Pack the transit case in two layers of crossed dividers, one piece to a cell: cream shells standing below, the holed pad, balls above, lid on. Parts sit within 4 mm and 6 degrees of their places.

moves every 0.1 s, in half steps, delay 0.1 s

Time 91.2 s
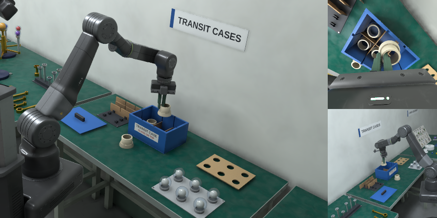C527 R517693649500600500600500507006e449593601

hold
R494498501
hold
hold
R498522499
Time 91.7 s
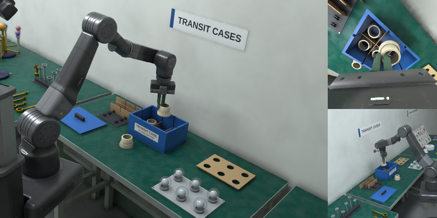C527 R516693649500600500600500507006e449593601

R498546499
R500560500
R500558503
R499552502
R499542502
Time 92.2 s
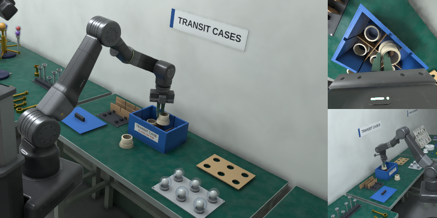C527 R516706650500600500600500507006e452597605

R500538500
R498540499
R497544497
R497542497
R498534499
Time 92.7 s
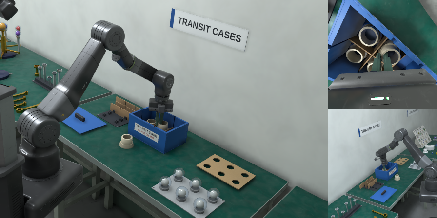C527 R517718650500600500600500507006e456601609

R498522499
R498510499
hold
hold
R497498500500500500506
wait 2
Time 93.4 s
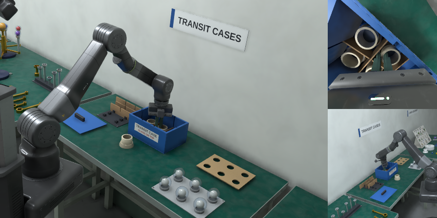C527 R517722650500600500600500507006e457604610

R498498499
hold
hold
R498494499
R498470499
R498442499
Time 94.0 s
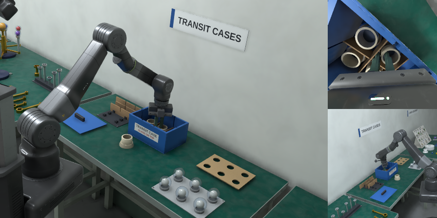C527 R517722650500600500600500507012e457604610

R498416499
R493406497
R469418478
R442442458500500500510
R422468444
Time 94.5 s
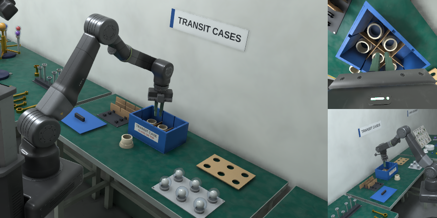C527 R513701647500600500600500507012e450594603

R414484438
R412496437
R412504437
R412516437
R418528439
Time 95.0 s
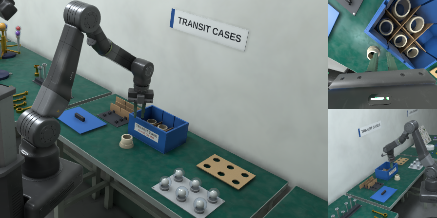C527 R490699631500600500600500507022e435581590

R432542447
R449550461
R469548478
R486538491
R494520498
